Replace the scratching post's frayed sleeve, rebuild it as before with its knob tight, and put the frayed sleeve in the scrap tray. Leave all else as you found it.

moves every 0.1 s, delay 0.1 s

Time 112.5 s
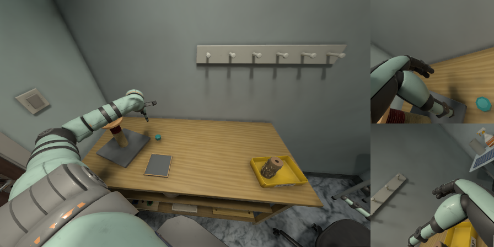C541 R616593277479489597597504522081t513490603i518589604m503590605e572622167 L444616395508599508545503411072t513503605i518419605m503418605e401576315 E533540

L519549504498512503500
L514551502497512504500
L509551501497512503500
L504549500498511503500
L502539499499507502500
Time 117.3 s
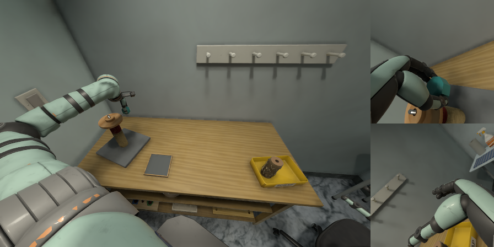C541 R616593277479489597597504522081t513490603i518589604m503590605e572622167 L416594388501600501541500409034t513486604i519440605m503440605e388560302 E533540

L457474486500495501500
L459476488500495501500
L470485491
L483496494500498500500
L493508497
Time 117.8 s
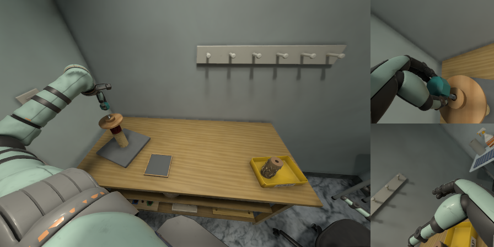C541 R616593277479489597597504522081t513490603i518589604m503590605e572622167 L398586383501600501547500412034t513486604i519440605m503440605e384563295 E533540

L498514499
L500510499
L501502499500500501500t502478496
hold
L501498499
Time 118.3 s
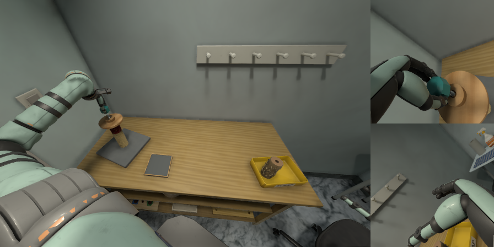C541 R616593277479489597597504522081t513490603i518589604m503590605e572622167 L398591383500600501547501412034t513486605i519440605m503440605e384565294 E533540

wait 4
L502498499
hold
hold
hold
L500502500500500502500
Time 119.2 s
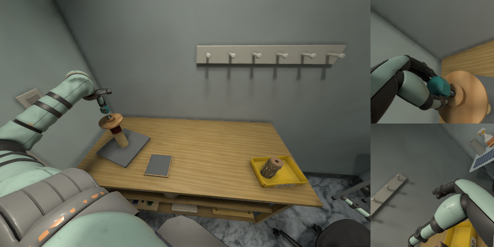C541 R616593277479489597597504522081t513490603i518589604m503590605e572622167 L398591383500600501547501412034t513486605i519440606m503440605e384565294 E533540

L500506501500500504500
L501507501
L501506500500500502500
L500505499
L501504498
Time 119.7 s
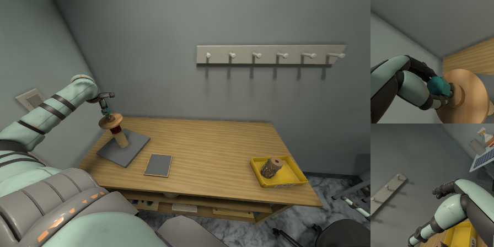C541 R616593277479489597597504522081t513490603i518589604m503590605e572622167 L397595383495600501547503412034t513486605i519440606m503440605e384566294 E533540

L501504499
L500504499
L500504499
L501504499500503500500
L502501499500521500500
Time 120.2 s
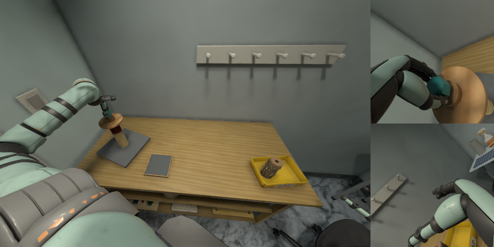C541 R616593277479489597597504522081t513490603i518589604m503590605e572622167 L397598383495600501545503411034t513486605i519440606m503440605e384568293 E533540

L502499499500540500500
L501498498500549499500
L501498498501551500500
L501498499501551500500e507510511
L502498499500547500500
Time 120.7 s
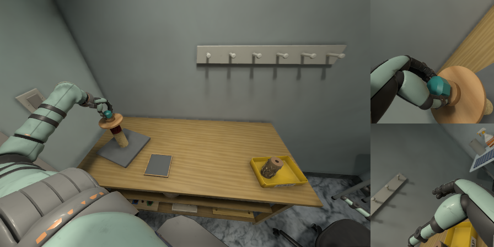C541 R616593277479489597597504522081t513490603i518589604m503590605e572622167 L398599383498600504471503404034t514486605i518439606m503439606e385575290 E533540

L502498499501530500500
hold
L501497499500502501500
hold
L501498499t500484496i499511497m500505498
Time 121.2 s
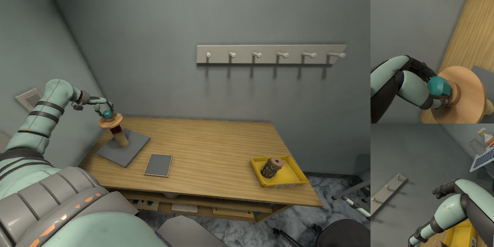C541 R616593276479489597597504522081t513490603i518589604m503590605e572622167 L398598383499600505438503421034t514486605i518439606m503440605e387575295 E533540

L501497499t500494499i500504499m500502499
Lt500501500i500499500m500499500
Lt500501500i500499500m500499500
Lt500501500i500498500m500498500
Lt500501500i500498500m500498500
L501498500t500504500i500493500m500493500
L504500503497500500500t499510500i500489500m500489500
L505501509495499499500t499510500i499489500m500489500
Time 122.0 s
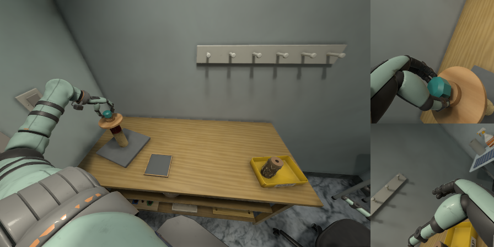C541 R616593277479489597597504522081t513490603i518589604m503590605e572622167 L398598384499600504438503421045t514491605i518433606m503434606e387575296 E533540

L501500517497495499500t499505500
L497499522499492500500t499500500
L500498523500491500500
L507498521501490500500t500491501
L516498514501489500500t503490501
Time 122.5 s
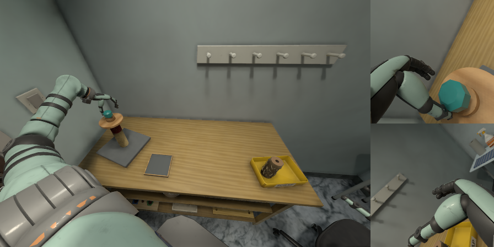C541 R616592277479489597597504522081t513490603i518589604m503590605e573622168 L399599394501600500450500414066t507503603i518424606m503425606e393571306 E533540

L521498506500489501500t507490501
L520498494500489501500t511493501
L514498484501489500500t512498501
L503499478501489500500t510503500
L491499478501489500500t506506500
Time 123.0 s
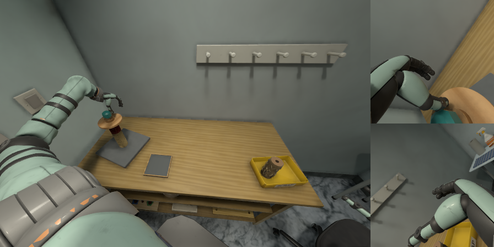C541 R616593276479489597597504522081t513490603i518589604m503590605e571622167 L405599391499600500468499405052t517489605i518424606m503425606e387571299 E533540

L482500484500490499500t501508500
L478500491500490499500t497508500
L476500501500490500500t495508500
L478500511500490500500
L486500519500490501500t492497501
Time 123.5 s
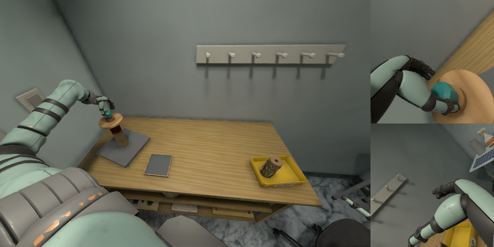C541 R616593277479488597597504522081t513490603i518589604m503590605e572622168 L396599389501600500485500401068t524505604i518424606m503425606e385571295 E533540

L495500523500490501500t491492501
L506500522500490500500t492488501
L516499517500490500500t499487501
L521499505501489501500t505489501e501498503
L521499493501489501500t510494501e497501494
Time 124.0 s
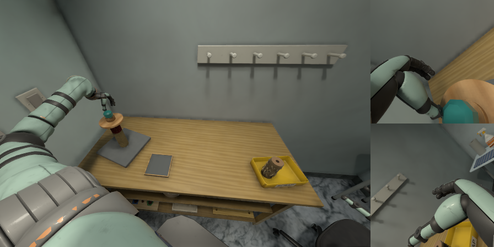C541 R616592276479489597597504522081t513490603i518589604m503590605e573622167 L397599397500600499503499400057t502494603i518424606m503425606e389567302 E533540

L513499482501489500500t512502501
L503499476501489500500t510508501
L491500476500489500500t505512500
L482500480500490500500t499513500
L476500490500490500500t494511499
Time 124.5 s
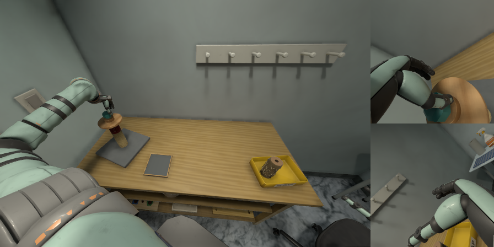C541 R616593276479489597597504522081t513490603i518589604m503590605e571622167 L398599389500600500523500403055t523492604i518424606m503425606e385566296 E533540

L474500499500490500500t490506500
L478500509500490500500t489499500
L485500518500490500500t491493501
L497500522500490500500t496491500
L507500520500490500500t501491501
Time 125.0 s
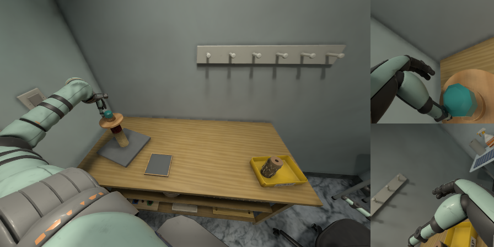C541 R616592277479488597597504522081t513490603i518589604m503590605e572622168 L389599392501600500541500409066t507503603i518424606m503425606e386565298 E533540

L516499512500489501500t506493501
L521498502500489501500t510496501
L520499490501489501500t512503501
L515500481501489500500t511511501
L504500475500490500500t505515501
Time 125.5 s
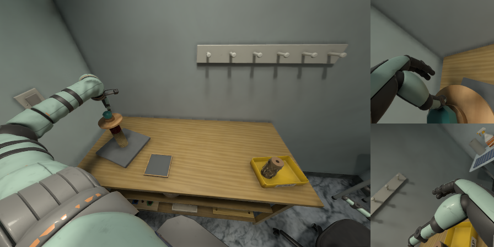C541 R616593276479489597597504522081t513490603i518589604m503590605e572622166 L396599392500600500559500420050t517487604i518424606m503425606e387560301 E533540

L493500474500490500500t500514500
L483500480500490500500t495511499
L477500488500490500500t494506499
L476499498500490501500t493499500
L479499507500490501500t492494501
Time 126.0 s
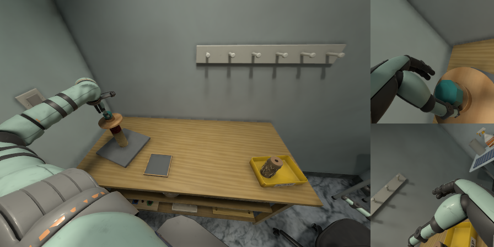C541 R616593277479488597597504522081t513490603i518589604m503590605e571622168 L388600385500600500573500432071t515508603i518424606m503425606e385560298 E533540

L487499509500494500500t496490501
Lt501490501
Lt504491501
Lt505493501
L502498500t506495501
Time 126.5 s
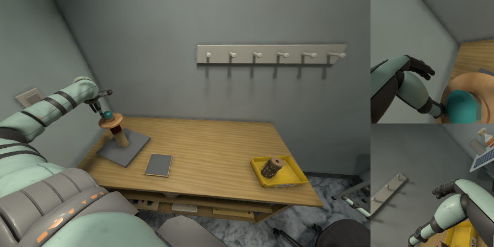C541 R616592276479489597597504522081t513490603i518589604m503590605e572622167 L385600387500600500577500436059t508496604i518424606m503425606e386559299 E533540

L502499508t507497500
L503500516
L508500517t508500500
L514500514t509504501
L519499508t509507501
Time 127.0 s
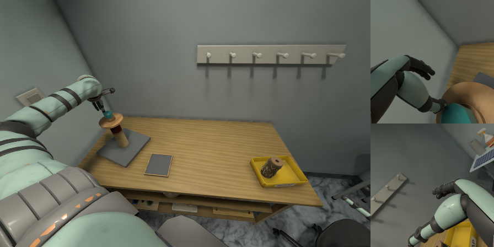C541 R616592276479489597597504522081t513490603i518589604m503590605e573622167 L388600393501600500577500436051t512488604i518424606m503425606e390558305 E533540

L522499500t507510501
L519498491t502511500
L515498484t499510499
L512497476500500500500t497506499
L511496472t496504499
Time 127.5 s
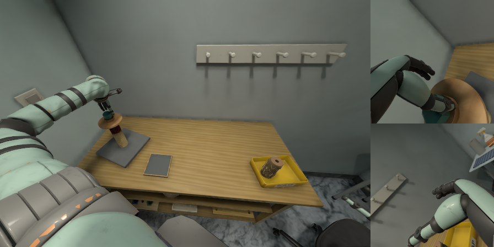C541 R616593276479489597597504522081t513490603i518589604m503590605e572622167 L395600389500600500577500436062t519499605i518424606m503425606e389556304 E533540

L507497480t495499500
Lt496497500
Lt497496501
Lt499497500
L501498499500498500500t500496500i500501500m500503500
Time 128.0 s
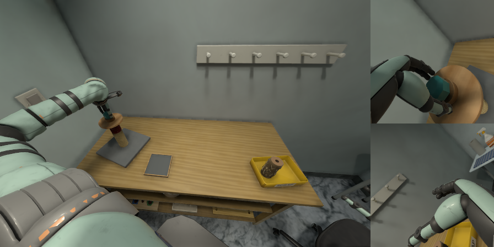C541 R616593276479489597597504522081t513490603i518589604m503590605e572622167 L398600383500600500577500436061t513498605i518424606m503425606e386557299 E533540

L501497499500487500500t500492500i500506500m500508500
L501497499500478500500t500488500i500510500m500512500
L500496499500483500500t500488500i500510500m500512500
L500497500t500489500i500510500m500511500
Lt500502500i500506500m500506500
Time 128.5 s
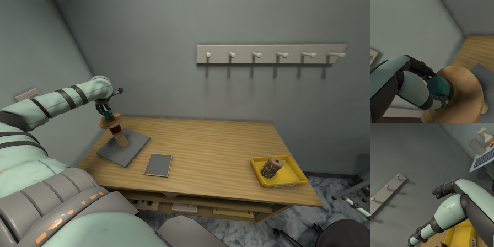C541 R616593276479489597597504522081t513490603i518589604m503590605e572622167 L397599383500600500590500456037t513486605i517436606m503437606e389550304 E533540

Li500507500m501500499
L500498499t501491498i500507498m501505498
Lt501478495i500511497m501508497
Lt502470492i499516495m500510497
L501497499500503500500
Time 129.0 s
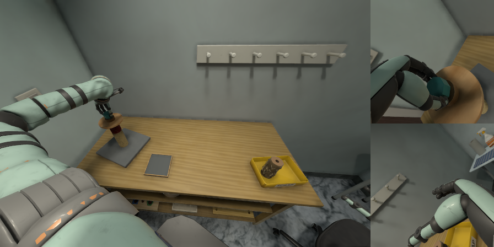C541 R616592276479489597597504522081t513490603i518589604m503590605e572622167 L398599383500600500590500456035t513486604i518439605m504439605e389550304 E533540

L502498499500520500500i499517495m500511497
L502498499500537500500t502472492
L501497498501544500500
L501497498501546500500
L501497499501546500500
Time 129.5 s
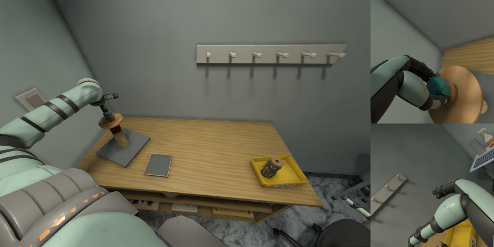C541 R616592276479489597597504522081t513490603i518589604m503590605e572622167 L398599383501600499546499411034t513486604i517439605m503439605e384566293 E533540

L501497499501546500500
L501497499500546500500
L501497499500546500500
L501497499501546500500
L501497499501543500500
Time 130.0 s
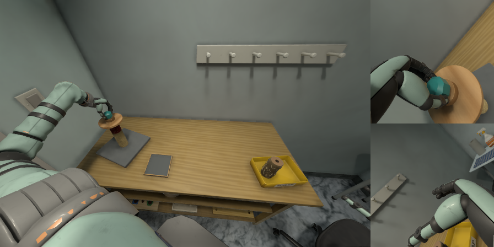C541 R616593276479489597597504522081t513490603i518589604m503590605e572622167 L398600383500600500462500407034t515486604i517439605m503439605e385574292 E533540

L501497499501528500500
Lt498472492
hold
L501496499499500500500
hold
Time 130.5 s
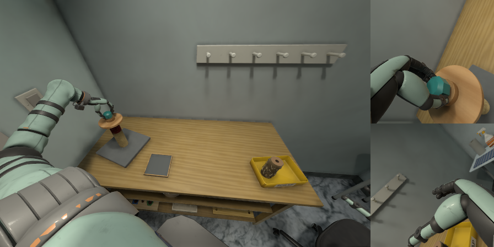C541 R616593277479489597597504522081t513490603i518589604m503590605e572622167 L398600383500600501441500419034t515486604i517439605m503439606e387574296 E533540

hold
L501497499500514500500
L501497499500528500500
L501497499499533500500
L501496499499531501500t497473492i501517495
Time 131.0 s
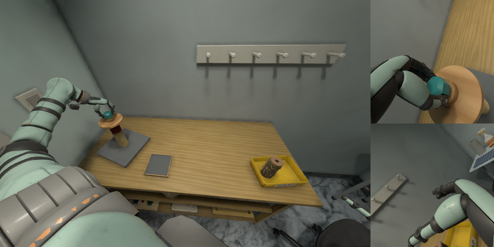C541 R616593277479489597597504522081t513490603i518589604m503590605e572622167 L398600383501600500418500443034t514486604i517439605m503439606e390571303 E533540

L501496499500520501500
hold
hold
hold
L501497499500515500500
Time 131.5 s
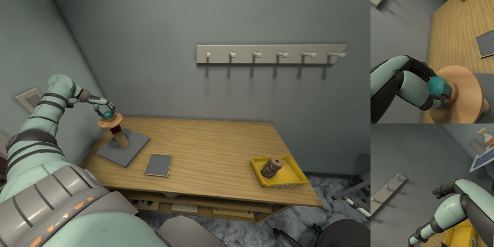C541 R616592276479489597597504522081t513490603i518589604m503590605e572622167 L398600383500600500409500458034t514486604i518439605m503439606e392569307 E533540

L501497498500530500500
L501497499500535500500
L501496499500533501500
L501496498500520501500
L501496498500508501500
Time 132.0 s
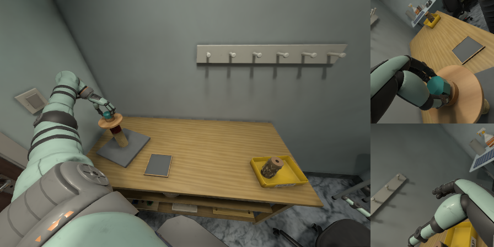C541 R616593276479489597597504522081t513490603i518589604m503590605e572622167 L398600382501600500400501506034t516486604i519439605m503440605e403563321 E533540

Lt493472492
hold
Lt496479495i499513497m501507498
Lt498493499i499504499m501503499
Lt500501500i500499500m500499500
L501496498t500501500i500499500
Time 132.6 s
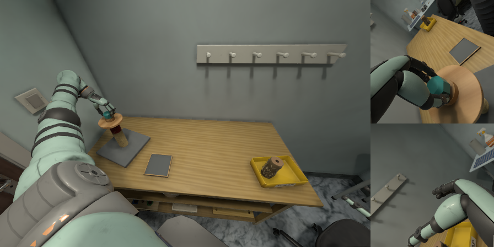C541 R616592276479489597597504522081t513490603i518589604m503590605e572622167 L398600382500600500400500509035t517486605i519438605m502439606e406561323 E533540

L501496498t499502500i500499500m500498500
Lt499502500i500498500m500498500
Lt498504500i500495500m500493500
Lt497509499i499490500m501489499
L501499499500497500500t497508500i499490500m501489499
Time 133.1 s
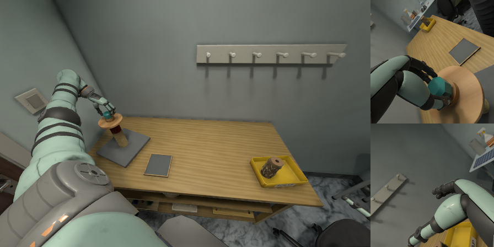C541 R616593276479489597597504522081t513490603i518589604m503590605e572622167 L398599383500600500400500510042t517490605i519435605m502435606e406561323 E533540

L501499499499482500500e484517481
L501499499500466500500t498502500
L499498498501458500500e469528457
L499498498501455500500
L500498499500453499500
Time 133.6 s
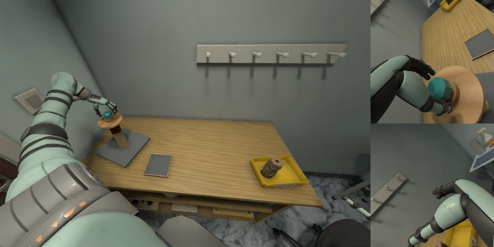C541 R616593276479489597597504522081t513490603i518589604m503590605e572622167 L398599383499600499406499467060t513497604i518425605m503425605e395570310 E533540

L500499500500453499500
L501499500501454500500e487510470
L501499500501454500500
L501498500501454500500e492498483
L501498500500456500500
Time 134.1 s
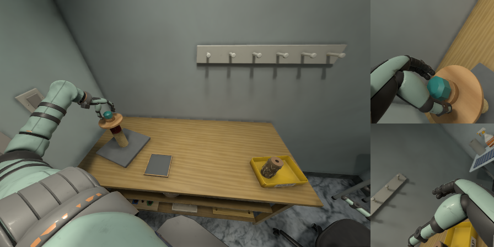C541 R616593277479489597597504522081t513490603i518589604m503590605e572622167 L398599383500600499475499403060t513497604i518425605m503425605e385576291 E533540

L500498500501470499500
L500499500501488500500
hold
L501498499
Lt500497500i500502500m500502500
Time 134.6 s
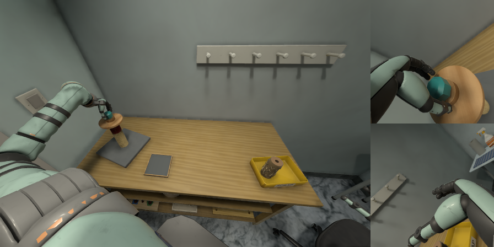C541 R616593277479489597597504522081t513490603i518589604m503590605e572622167 L398600383500600500510500400060t513497604i518425605m503425605e384574290 E533540

Lt500492500i500507500m500507500
L501497499t500487500i500512500m500512500
Lt500488500i500512500m500512500
L501499499t500489500i500511500m500512500
Lt500502500i500505500m500505500
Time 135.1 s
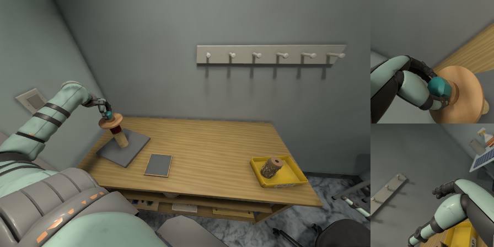C541 R616593277479489597597504522081t513490603i518589604m503590605e572622167 L398599383500600500510500400038t513487605i518437605m503437605e384574290 E533540

Lt500499500i499502500m501500500
Lt501487498i499509498m501503499
Lt502476495i499515496m500506498
Lt502472492i499517495m500509497
Lt502473493
L501498499500511500500t502476494
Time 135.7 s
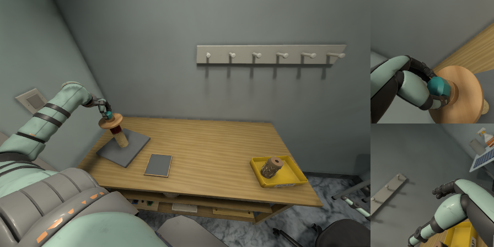C541 R616593277479489597597504522081t513490603i518589604m503590605e572622167 L398600383500600500510500400035t513486604i517438605m503438605e384574290 E533540

L501498499500526500500
L501498499500533499500t500475493i500518495m501509497
L502498499500534499500t497473492i501520494m501509497e506507510
L503498498501524500500t493473492m501509498
Lt491473492
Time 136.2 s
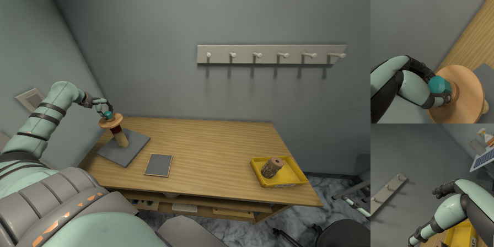C541 R616592276479489597597504522081t513490603i518589604m503590605e572622167 L398599383500600500461500408033t521485604i518438605m502440605e387576293 E533540

hold
L501498499500501500500t490474492
Lt491477494i500517496m501508498
L501498499500498500500t495490499i500507499m501503499
L501497499500494500500t500501500i500499500m500499500
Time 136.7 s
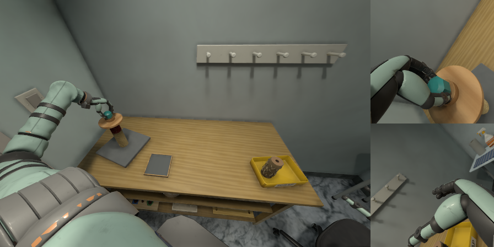C541 R616592276479489597597504522081t513490603i518589604m503590605e572622167 L398599383500600500462500408033t520485604i518438605m502440605e386576293 E533540

L501497499500493500500t500501500
L501497498500492500500t500501500i500498500m500498500
L501498499500494500500t500501500i500498500m500498500
Lt500504500i500496500m500495500
L500498499t497508500i500491500m501490500
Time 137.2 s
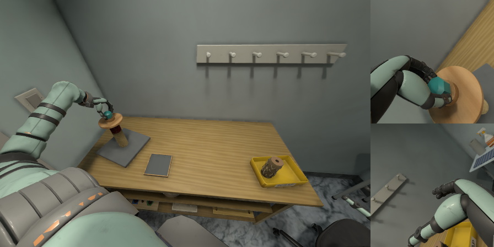C541 R616592276479489597597504522081t513490603i518589604m503590605e572622167 L398599383500600500472500404040t520488605i518435605m502436605e386575292 E533540

Lt495513500i500486500m501486500
L501494499500498500500t494510500i500489500
L501487499500495500500
L500480497500492500500t497502500
L500474496500489500500
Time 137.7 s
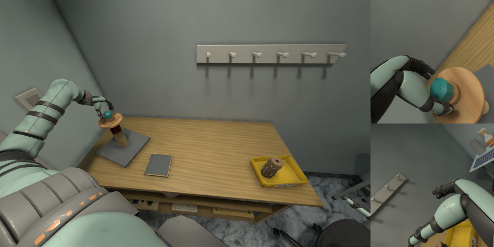C541 R616592276479489597597504522081t513490603i518589604m503590605e572622167 L398596383500600500477500403066t514500605i518422606m503422605e385574292 E533540

L498478494501490501500
L497485492503493501500
L495490488506493502500
L493491483509492503500
L490492478511491504500
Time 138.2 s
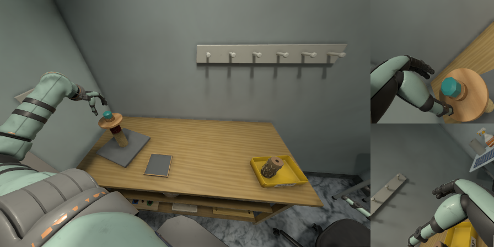C541 R616592276479489597597504522081t513490603i518589604m503590605e572622167 L395587378497600509495508400066t513501605i518421606m503422605e382572284 E533540

L488492473512490504500
L488492472512490504500
L489492473511491504500
L491494479509493503500
L494496486506495502500e506515485
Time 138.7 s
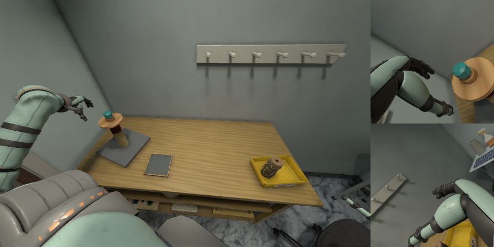C541 R616592277479489597597504522081t513490603i518589604m503590605e572622168 L388583366488595527510529405066t513501605i518421606m503422605e382582270 E533540

L498497493503497502500
L500498498501499501500
hold
hold
hold
hold
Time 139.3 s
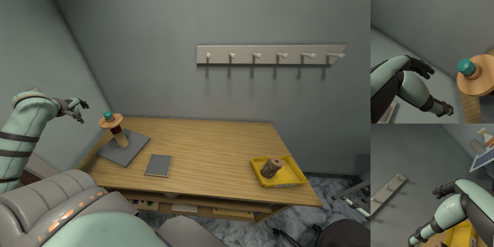C541 R616593277479489597597504522081t513490603i518589604m503590605e572622168 L387583363486594531513533406066t513501605i518421606m503422605e383586265 E533540

hold
L501499501
hold
hold
hold
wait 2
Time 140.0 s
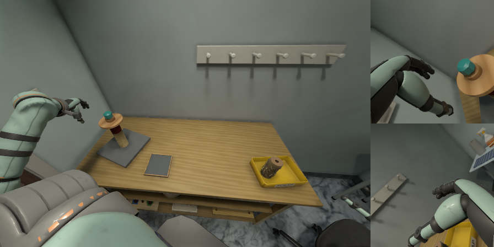C541 R616593277479489597597504522081t513490603i518589604m503590605e572622168 L387584364486594531513533406066t513501605i518421606m503422605e383586266 E533540

hold
hold
hold
hold
hold
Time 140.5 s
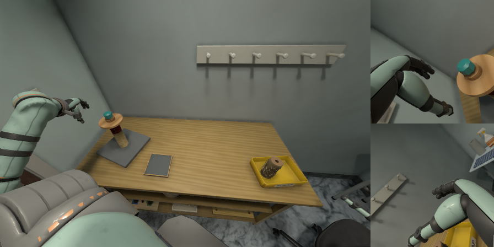C541 R616593277479489597597504522081t513490603i518589604m503590605e572622168 L387584364486594531513533406066t513501605i518421606m503422605e383586266 E533540

done
